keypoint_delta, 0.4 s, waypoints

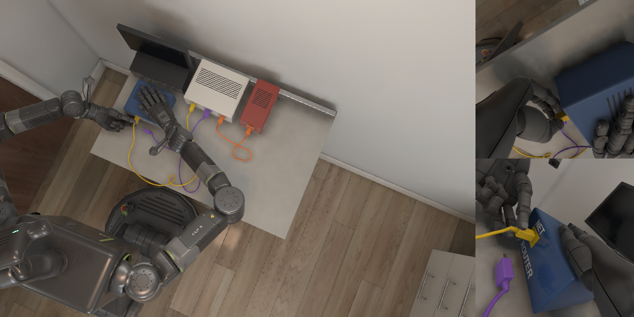R -318 1351 382, -26 90 35, -52 -44 73, 28, tips 47 106 74, 24 145 95, 2 155 100, -20 146 96, -40 123 84. L -400 1319 339, 95 23 -22, 23 -97 -4, 4, tips 14 -38 124, 23 -59 126, 5 -55 125, -10 -43 56, -22 -41 51. Base. Camera 1363, 0 99 15, 100 0 0

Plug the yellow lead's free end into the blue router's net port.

R498525505504500495517519474t505497501i505486513m506483516r505490511l501499502 L499501501498502496501493497t511447460i494532483m499528481r500500500l501500500 B500500500
